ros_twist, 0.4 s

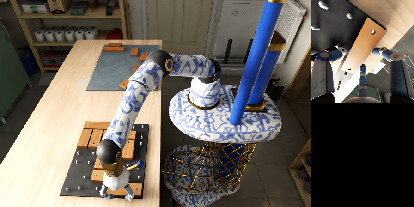R 421 461 28, -1 0 -100, 3 100 0, 58, tips 0 -41 147, 29 19 146, -29 19 146. Base. Camera 271 837 822, 3 -73 -68, -100 -2 -1

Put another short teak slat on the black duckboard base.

twist: {linear: {x: 0.001, y: -0.021, z: 0.069}, angular: {x: 0.00, y: 0.00, z: -0.04}}
gripper: {position: 0.072}
thumb: {thumb_x: 0.000, thumb_y: -0.010, thumb_z: -0.001}
index: {index_x: 0.016, index_y: 0.009, index_z: 0.000}
middle: {middle_x: -0.020, middle_y: 0.008, middle_z: 0.002}
cmd_vel: {linear: {x: 0.000, y: 0.000}, angular: {z: 0.000}}
